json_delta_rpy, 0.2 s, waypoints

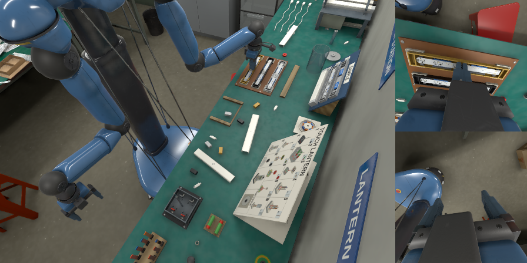R 166 -483 68, 1 -5 -100, 0 -100 5, 94. L 282 539 30, 0 0 -100, -14 99 0, 2. Base. Camera 727 -350 908, -41 37 -83, 78 61 -12

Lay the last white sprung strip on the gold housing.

{"right": {"position": {"x": 0.2, "y": 0.4, "z": 0.2}}, "left": {"position": {"x": 0.1, "y": 0.1, "z": -1.0}, "rotation": {"roll": 0.0, "pitch": 0.0, "yaw": -0.5}, "grip": 0.19}, "base": {"forward": 0.1, "left": 0.2, "turn_left": 0.0}}
